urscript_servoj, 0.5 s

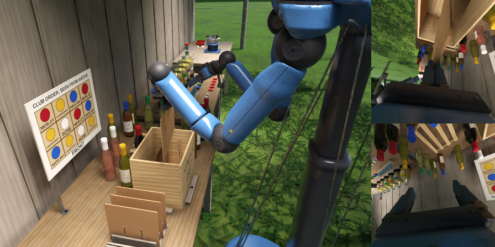R joints 26 -11 142 0 -80 0, 443 -393 454, 70 -34 -63, 44 90 0, 94. L joints -22 23 107 36 -108 -44, 502 -87 460, 5 -62 -79, 99 10 -2, 6. Torso joints 831. Base. Camera 200 920 922, 20 -86 -47, -98 -22 -2
servoj([0.4509, -0.1943, 2.4843, -0.0044, -1.3964, 0.0012]) # right
rq_move(0) # right
servoj([-0.3811, 0.4083, 1.8696, 0.6214, -1.8786, -0.7692]) # left
rq_move(239) # left
set_torso([0.831])
set_base([0.000, 0.000, 0.0000])

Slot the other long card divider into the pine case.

servoj([0.4514, -0.1944, 2.4844, -0.0034, -1.3964, 0.0006]) # right
servoj([-0.4283, 0.4416, 1.8086, 0.6425, -1.8701, -0.8151]) # left
rq_move(255) # left
set_base([0.000, 0.000, 0.0002])
